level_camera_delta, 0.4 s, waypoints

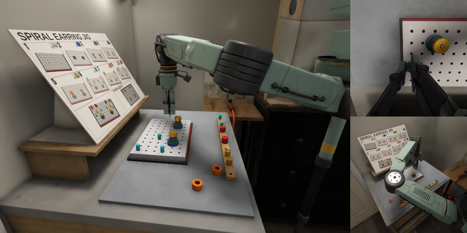R -23 264 720, 1 100 0, -14 0 -99, 9. Base. Camera 345, 0 38 92, 100 1 0

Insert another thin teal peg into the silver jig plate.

R443511502500500501491 B500500500
